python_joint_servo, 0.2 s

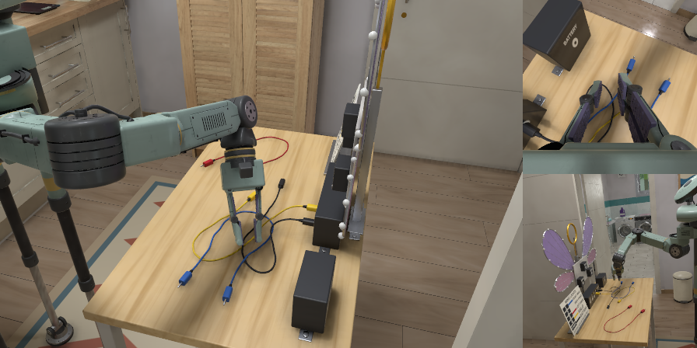R joints 22 107 -99 116 -100 104 144, 680 133 87, 36 -47 -80, -80 -60 0, 26. Torso joints 617. Base. Camera 1003 -451 675, -37 74 -55, 89 45 1
arm.servo_j([0.390, 1.862, -1.735, 2.021, -1.750, 1.820, 2.509])
arm.gripper.move(0.026)
torso.move(0.617)
base.move(0.000, 0.000, 0.000)

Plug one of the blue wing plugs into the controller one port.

arm.servo_j([0.436, 1.899, -1.787, 1.996, -1.651, 1.803, 2.639])
